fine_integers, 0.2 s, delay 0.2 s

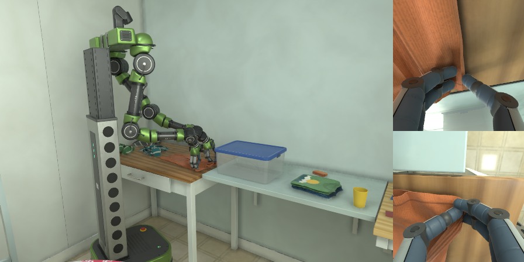R 371 -281 814, 0 0 -100, -90 -44 0, 0, tips 0 -3 141, 12 2 143, -12 7 145. L 565 -206 802, 14 -27 -95, 99 7 12, 8, tips 0 13 146, 12 -11 146, -12 -12 147. Base. Camera -574 -1734 1400, 54 82 -20, 83 -55 -2
37148,-28068,81363,-26622,16655,3,0,0,-276,14091,1151,156,14311,-1152,690,14513,56548,-20579,80170,19567,20654,-1538,788,0,1349,14581,1152,-1074,14619,-1152,-1223,14657,0,0,0

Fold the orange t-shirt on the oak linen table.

34898,-28901,80545,-26766,16422,18,0,0,1169,13247,1152,-942,13710,-1152,-899,13742,56553,-20553,79995,19567,20653,-1525,973,0,1317,14535,1152,-1427,14796,-1151,-1248,14631,21,6,1
